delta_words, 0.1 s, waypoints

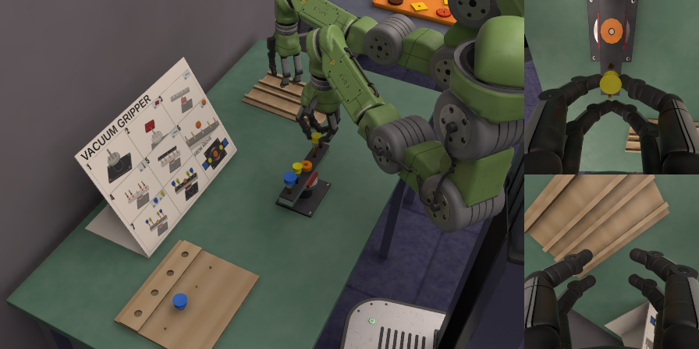R 67 1000 1390, 0 100 0, 38 0 -92, 43, tips 18 -30 146, 18 29 146, -18 30 146, -18 -29 146. L 143 970 1111, 0 100 0, -88 0 47, 15, tips 19 14 146, 18 -17 146, -18 -4 146, -18 5 146. Base. Camera 1130, 0 71 70, 100 0 0

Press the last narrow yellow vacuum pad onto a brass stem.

R right 0 close 1t500500500i500500500m500500500r500501500 L down 5 tipaway 0 close 14t500472485i500539476m500538470r500462471 B500500500
